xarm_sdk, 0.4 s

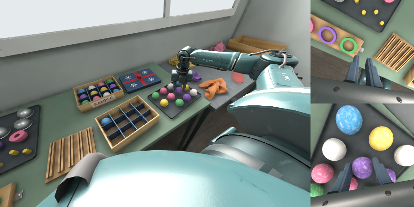R 458 -411 42, -1 -1 -100, -56 -83 2, 44. L 370 379 224, 0 0 -100, 33 -94 0, 15. Base. Head -29 48. Camera 98 -39 460, 58 -33 -74, -49 -87 0
right.set_servo_cartesian([458.4, -410.6, 42.0, 179.1, 0.4, -34.0])
right.set_gripper_position(337)
left.set_servo_cartesian([369.9, 379.2, 223.9, -180.0, 0.2, 19.3])
left.set_gripper_position(114)
base.move(0.0, 0.0, 0.0)
head.move(-29.5, 47.9)

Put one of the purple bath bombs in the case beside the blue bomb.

right.set_servo_cartesian([454.1, -373.4, 97.6, 179.2, 0.3, -34.0])
right.set_gripper_position(314)
left.set_servo_cartesian([370.0, 379.1, 223.9, -180.0, 0.2, 19.3])
base.move(0.0, -0.2, 0.0)
head.move(-29.4, 47.9)
